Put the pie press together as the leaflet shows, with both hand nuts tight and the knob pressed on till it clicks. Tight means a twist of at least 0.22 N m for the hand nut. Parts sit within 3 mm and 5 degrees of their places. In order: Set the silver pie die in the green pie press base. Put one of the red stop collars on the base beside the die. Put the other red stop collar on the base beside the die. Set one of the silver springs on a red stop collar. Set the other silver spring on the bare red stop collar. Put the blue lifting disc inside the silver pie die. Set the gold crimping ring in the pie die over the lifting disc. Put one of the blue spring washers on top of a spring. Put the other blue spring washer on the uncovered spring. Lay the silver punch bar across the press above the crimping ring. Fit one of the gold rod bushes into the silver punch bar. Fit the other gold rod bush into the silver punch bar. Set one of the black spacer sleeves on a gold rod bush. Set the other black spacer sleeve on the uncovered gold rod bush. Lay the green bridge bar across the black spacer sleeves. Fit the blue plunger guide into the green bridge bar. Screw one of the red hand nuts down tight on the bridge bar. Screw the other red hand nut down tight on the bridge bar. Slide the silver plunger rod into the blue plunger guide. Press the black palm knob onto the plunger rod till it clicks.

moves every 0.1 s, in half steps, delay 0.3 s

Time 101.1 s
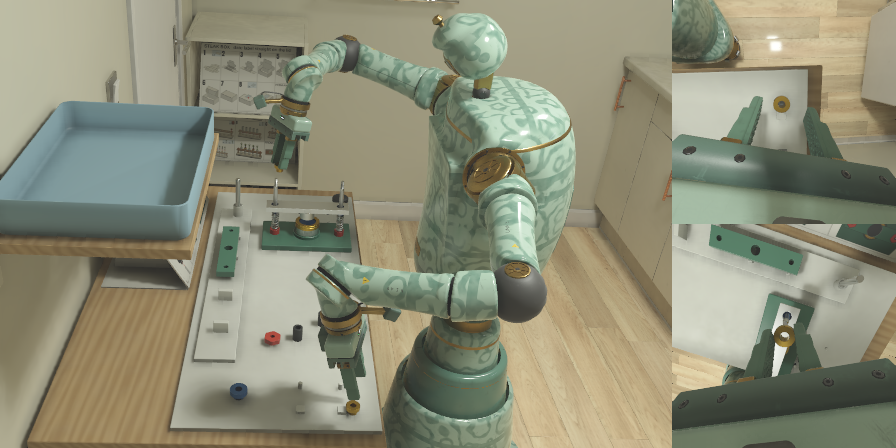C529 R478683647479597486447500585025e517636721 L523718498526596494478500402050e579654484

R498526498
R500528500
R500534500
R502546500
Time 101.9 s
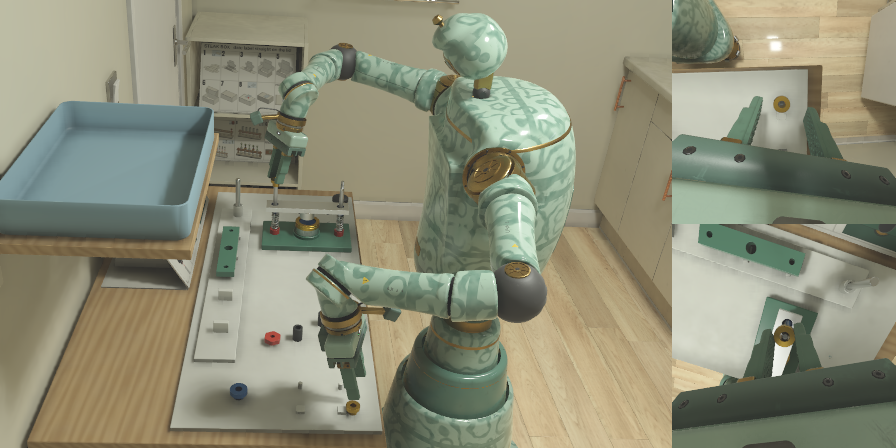C529 R476694646479597487447500585025e515642720 L523718498526596494478500402050e579654484

R502524500
hold
hold
hold
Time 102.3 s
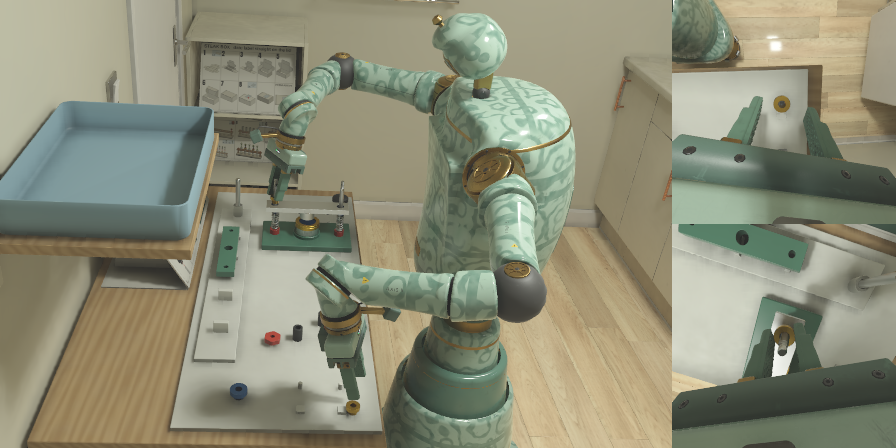C529 R476705646479597486447501585025e515648721 L523718498526596494478500402050e579654484

R502504498
R502508498500500500517
hold
R500502500
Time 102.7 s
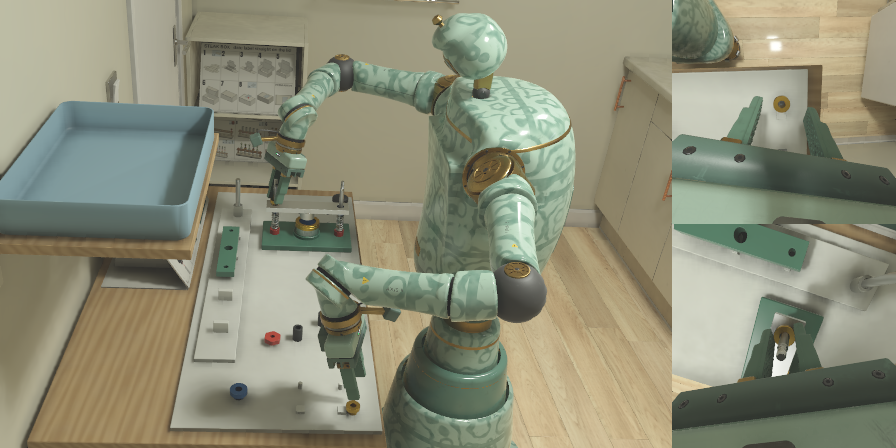C529 R476706646479597486447501585025e515649721 L523718498526596494478500402050e579654484

hold
hold
hold
R512496506 L502512500500502500500
R524492514500502500500 L500528500
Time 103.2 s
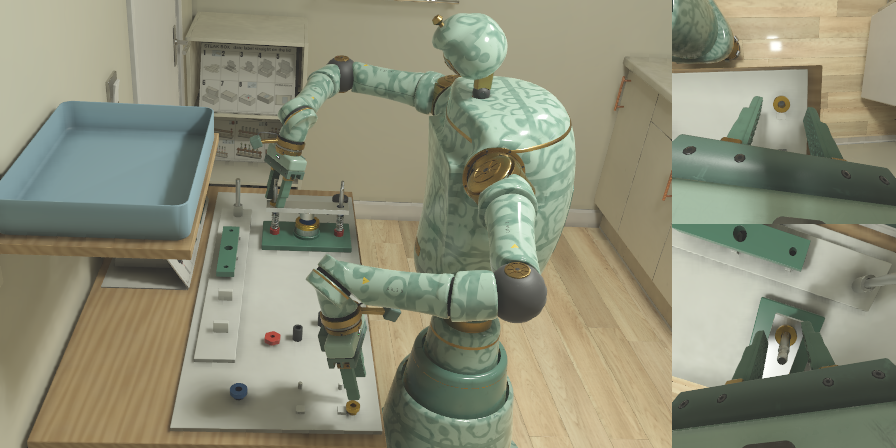C529 R476707646479597486447501585042e515650720 L523718498526596494478500402050e579654484

R538484528500506500500 L500544502
R546480540500512498500 L500552502
R535484550498534494500 L502544502
R517490554496558492522 L500526500500500502465
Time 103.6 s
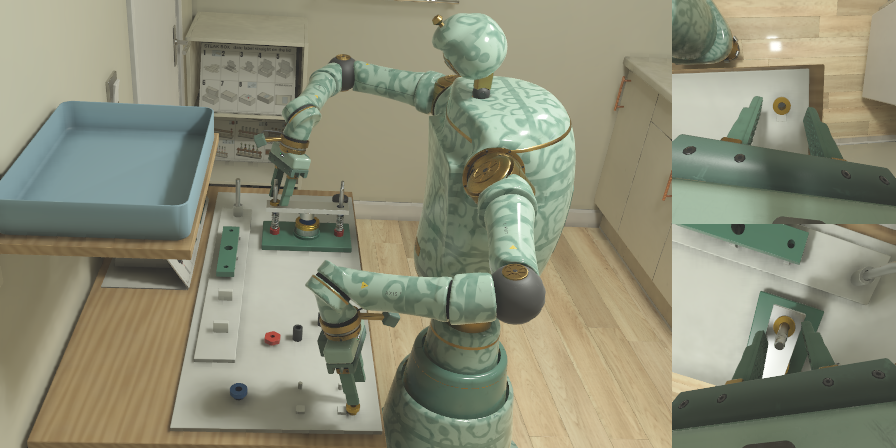C529 R479706647479597486448501585042e516649722 L523722498526596494477500403050e578655484

R501494556494574490500 L500512500
R493498556494580488500
R487498554496580488500
R487498552496580488500
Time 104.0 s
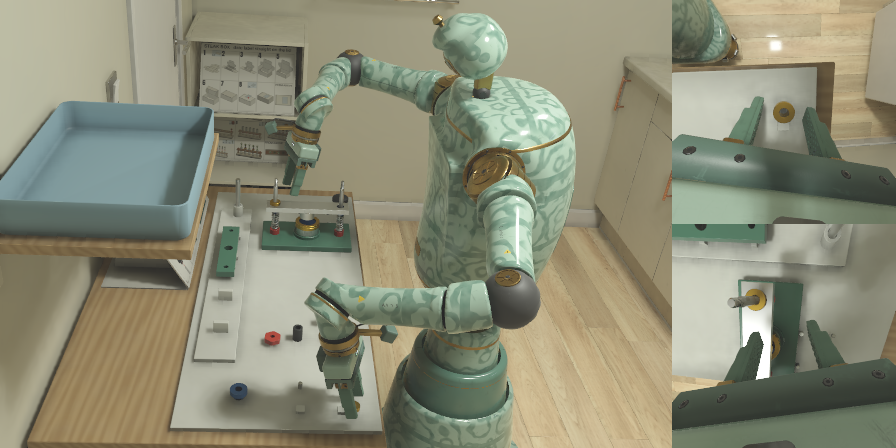C529 R485703658479597490476504597064e521648730 L523730498526596494477500403032e577658485

R487498552496582488500
R489500552494582488500
R489500552496580490500
R489498552496580490500
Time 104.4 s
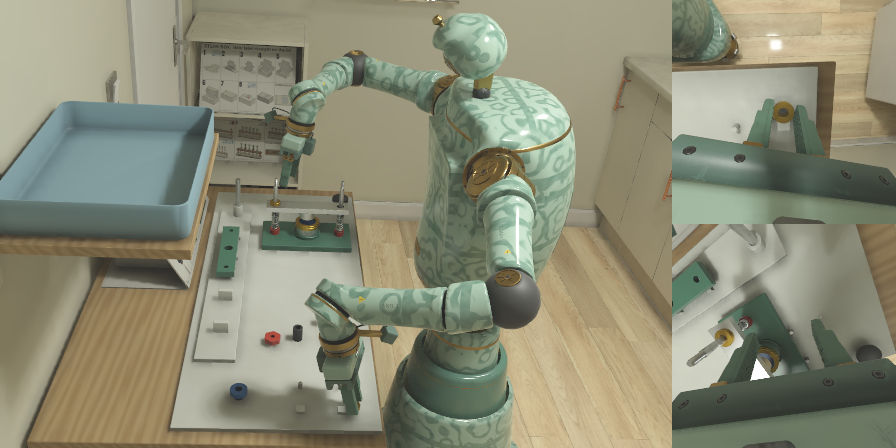C529 R483703669484599497533508594064e525650734 L523730498525597494477500403025e577658485

R489498550496580490500
R489498550494580490500
R490498546496574490500
R492498540496566490500
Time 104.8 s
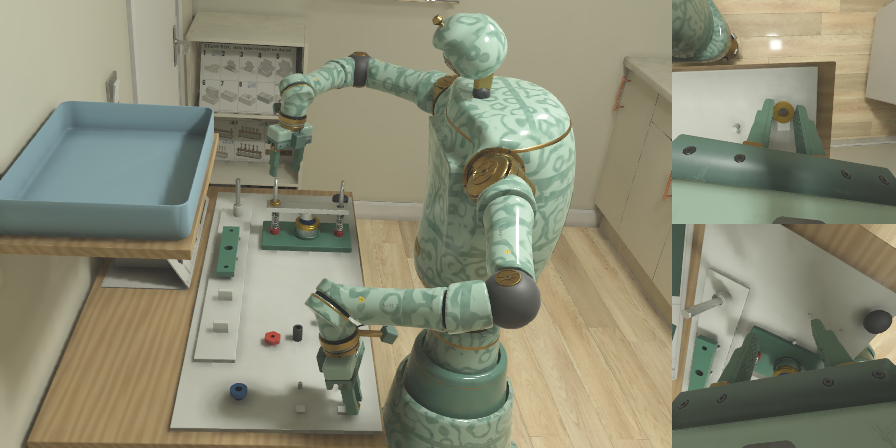C529 R480703680491600501580506559064e528651737 L523730498525597494477500403025e577658485

R494498528498546494500 L500500500
R498498518498528496500
R500500508500514498500
R500500502
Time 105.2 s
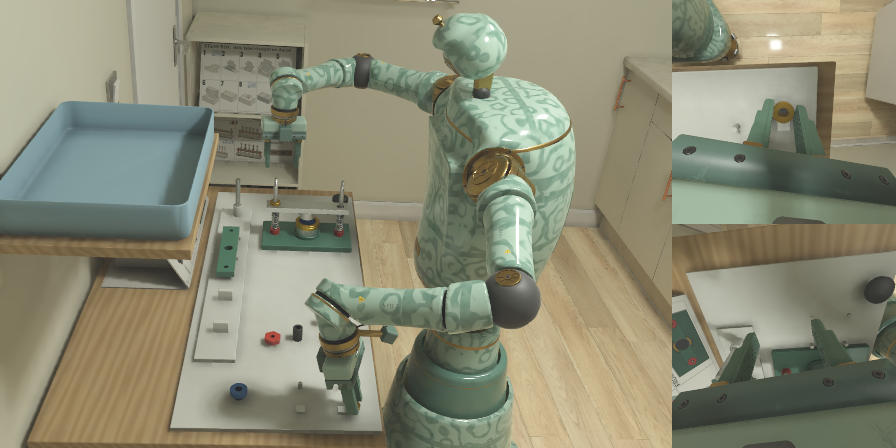C529 R478703689499600500599501512064e530653740 L523730498525597494477500403025e577658485

hold
hold
L500488500
L500474502
L502458518500496500500
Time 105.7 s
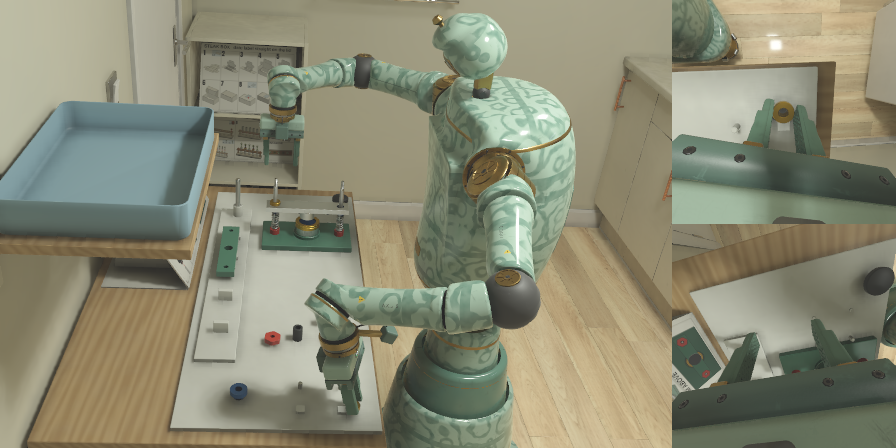C529 R478703690500600500600500503064e531653740 L523730498526596494477500403025e577658485

L502448542500492500500
L501450572500486498500
L499458594500482498500
L499462606500478500500
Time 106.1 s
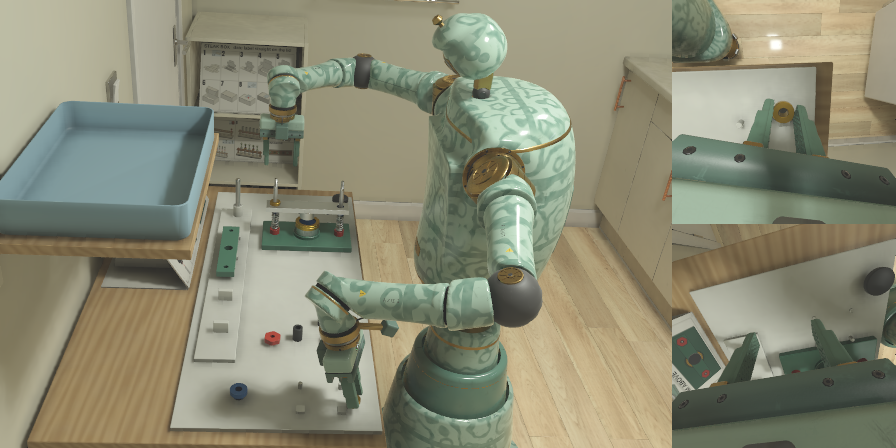C529 R478703690500600500600500503064e531653740 L523726499525597494478500402025e578657485

L499462608500478500500
L499462610502478498500
L499464608502478498500
L499462610502478500500
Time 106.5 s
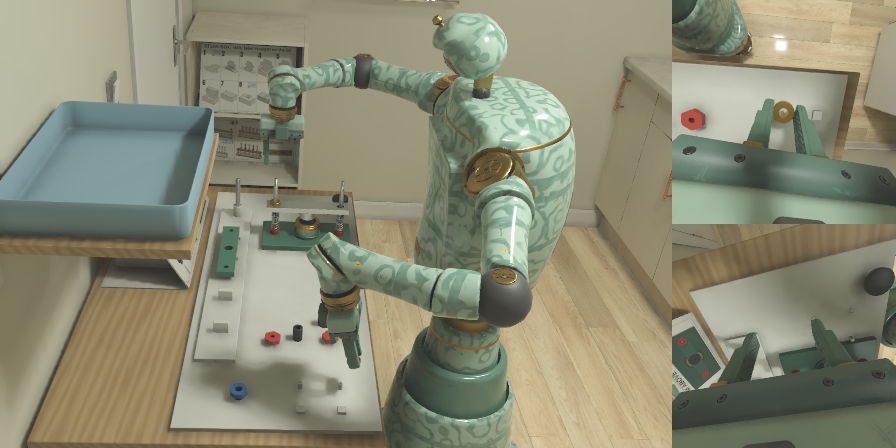C529 R478703690500600500600500503064e530653740 L523716517526597497490499400025e573658486

L499462608502478500500
L499462610502478500500
L499462610502478500500
L499462610502478500500
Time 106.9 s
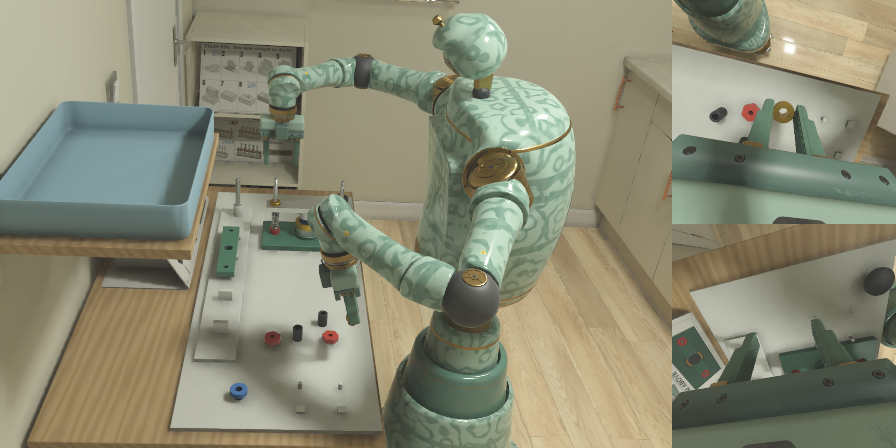C529 R478703690500600500600500503064e530653740 L522708539526597501506500400025e561661489

L499462610502478498500
L499462608502480498500
L499462608502480500500
L499462610502478500500
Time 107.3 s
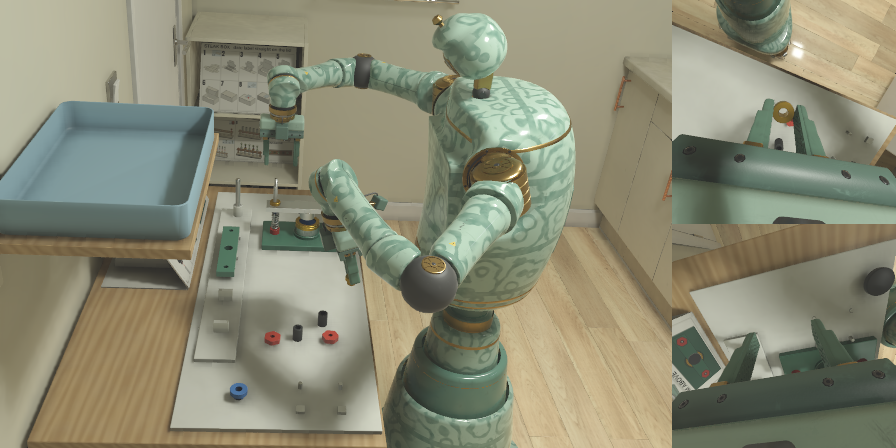C529 R478703690500600500600500503064e530653740 L522701562525597505521500402025e545660498

L499462608502478500500
L497462608502478500500
L497462610502478500500
L499462610502478500500
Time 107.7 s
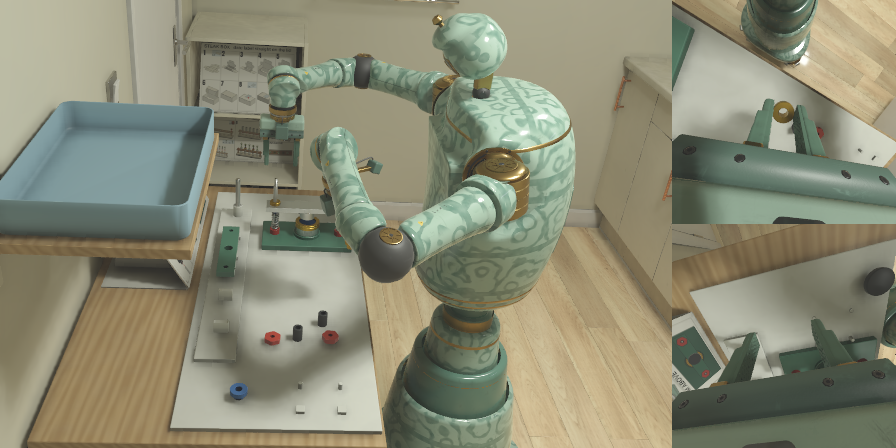C529 R478703690500600500600500503064e530653740 L521693584525596509535499406025e528655511

L499464610502478500500
L497470610502478500500e467478594
L497478612504478502500
L497488616504478502500
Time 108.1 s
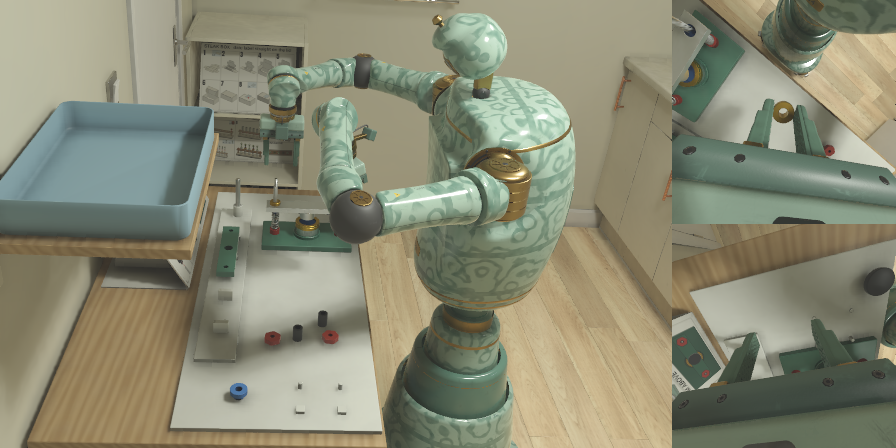C529 R478703690500600500600500503064e530653740 L521685606524596512550499413025e517647530

L497500612502478502500
L497510606502478500500
L497516592502482500500
L497514568502486502500
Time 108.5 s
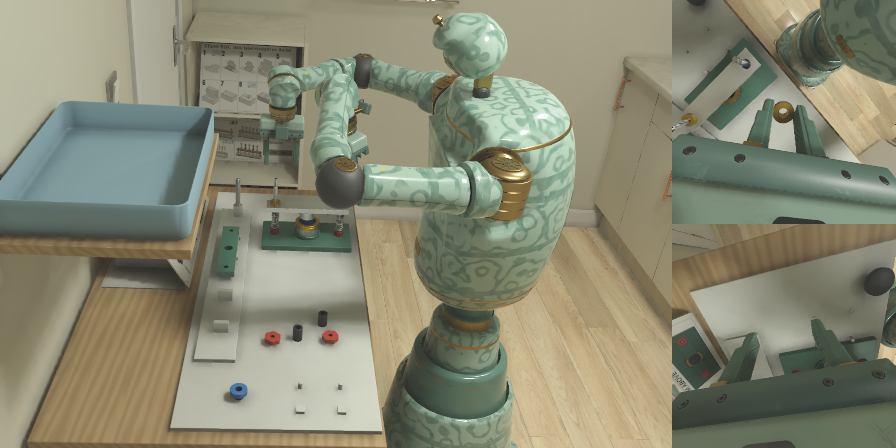C529 R478703690500600500600500503064e531653740 L520681629521597515562499422025e511643550

L498510542502492502500
L498504520
hold
hold
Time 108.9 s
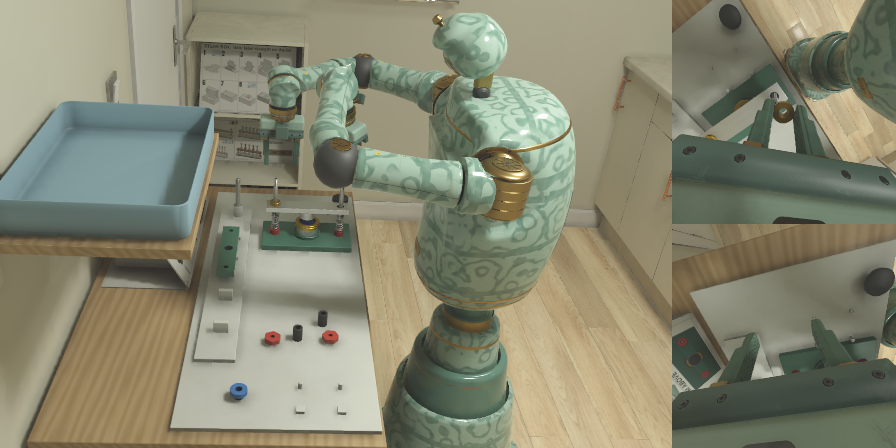C529 R478703690500600500600500503064e531653740 L520684648519597517572498430025e510642567

hold
L496506494
L492516488
L492522488
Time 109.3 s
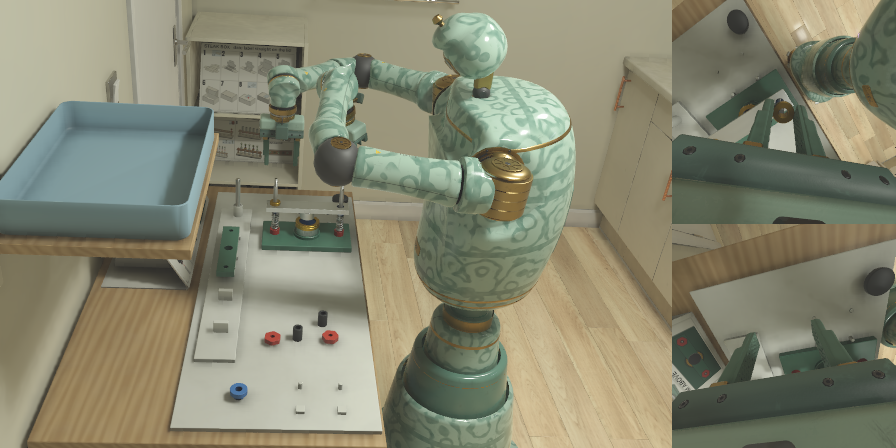C529 R478703690500600500600500503064e531653740 L519684650518597518573499431025e510642569

L496524494
L500528500
L502536500
L500546500e500542496
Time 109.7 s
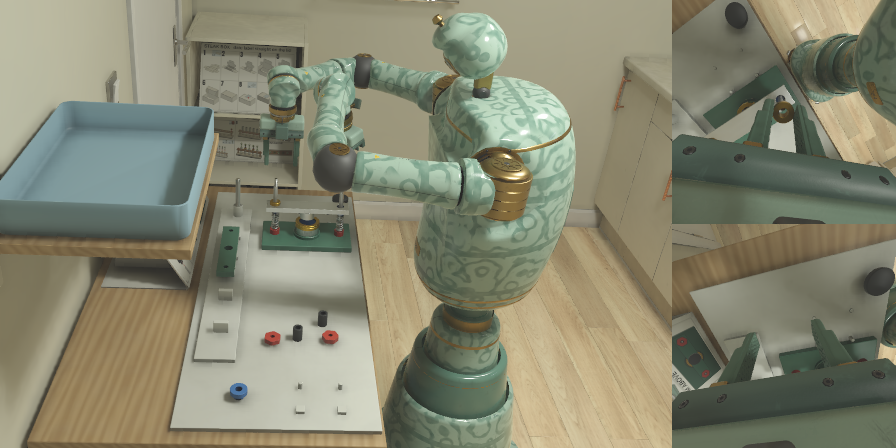C529 R478703690500600500600500503064e531653740 L518688649518597519573499431025e510645567

L500554500502498500500
L500558500
L500554500
L500540500
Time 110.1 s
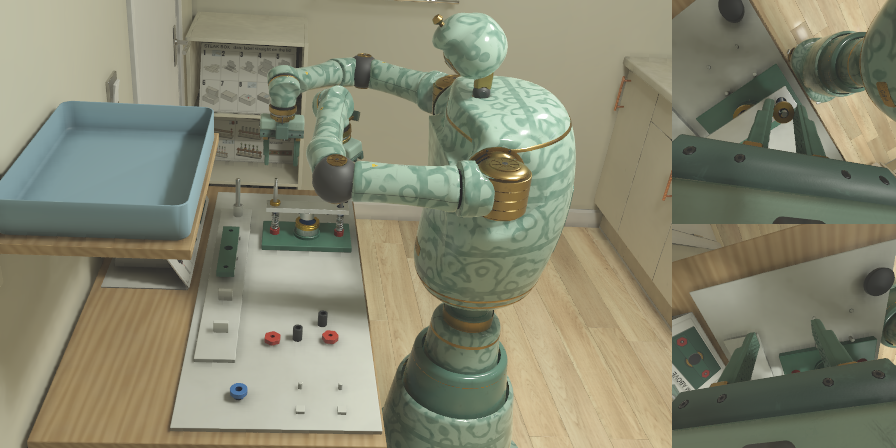C529 R478703690500600500600500503064e531653740 L518696649519597518573499431025e510651567

L500522500
L500510500
hold
hold
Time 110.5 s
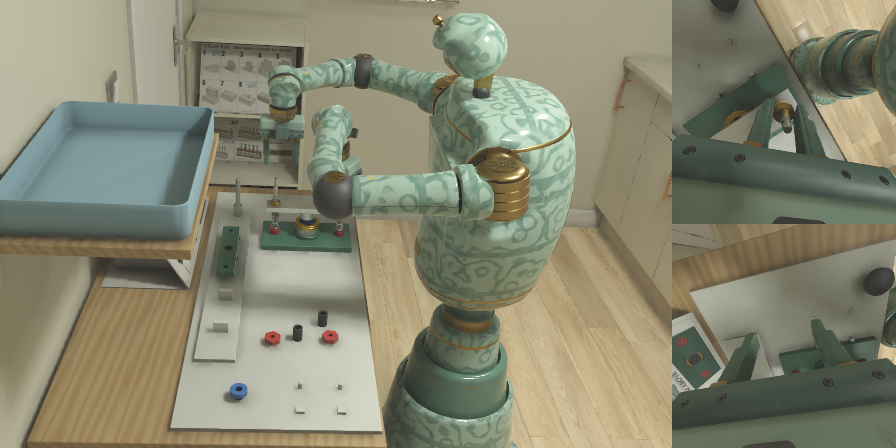C529 R478703690500600500600500503064e531653740 L518706649518596519573500432025e510659566

hold
L500504500
L500508500500500500517
hold
L500502500
